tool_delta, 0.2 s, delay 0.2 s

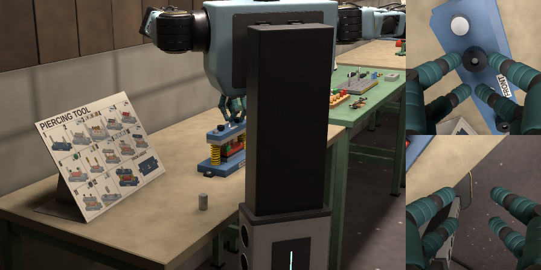R 315 366 1794, 0 100 0, 97 0 25, 34, tips 19 -25 131, 19 25 131, -19 25 131, -19 -25 131. L 100 509 1810, 0 100 0, 56 0 -83, 24, tips 18 21 130, 19 -19 131, -19 -10 127, -19 9 127. Base. Camera 665, 0 30 95, 100 1 0

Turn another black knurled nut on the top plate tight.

R501501500500500500501t500500500i500500500m500500500r500500500 L500499487500500500509t500504500i500496500m500488503r500512503 B500500500
